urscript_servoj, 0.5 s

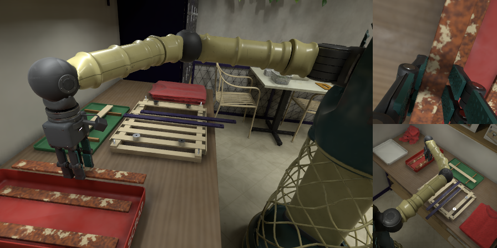R joints 92 51 84 69 93 87 -114, 887 -493 89, -1 0 -100, 74 67 -1, 31. Torso joints 634. Base. Camera 971 -38 457, -62 -61 -49, -73 68 8
servoj([1.6117, 0.8974, 1.4578, 1.2129, 1.6293, 1.5149, -1.9894])
rq_move(185)
set_torso([0.634])
set_base([0.000, 0.000, 0.0000])

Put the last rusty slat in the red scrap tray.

servoj([1.5896, 0.6984, 1.4505, 0.9272, 1.6457, 1.4954, -2.0762])
rq_move(205)
set_base([0.000, 0.000, 0.0001])
